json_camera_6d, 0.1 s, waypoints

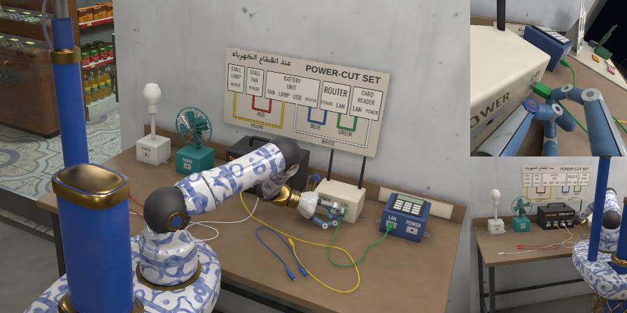R 343 189 1609, 95 32 4, -14 53 -84, 18, tips 0 29 102, 9 7 136, -7 8 136. Base. Camera 894, 4 -90 -43
{"arm": {"position": [0.343, 0.189, 1.609], "rotation": [0.286, -0.788, -0.545, -0.139, 0.529, -0.837], "gripper": 0.018, "thumb": [0.000, 0.029, 0.102], "index": [0.009, 0.007, 0.136], "middle": [-0.007, 0.008, 0.136]}, "base": [0.000, 0.000, 0.000]}

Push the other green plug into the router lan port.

{"arm": {"position": [0.346, 0.185, 1.624], "rotation": [0.294, -0.779, -0.554, -0.132, 0.541, -0.831], "gripper": 0.004, "thumb": [0.000, 0.028, 0.101], "index": [-0.003, 0.000, 0.127], "middle": [0.001, 0.000, 0.129]}, "base": [0.000, 0.000, 0.001]}
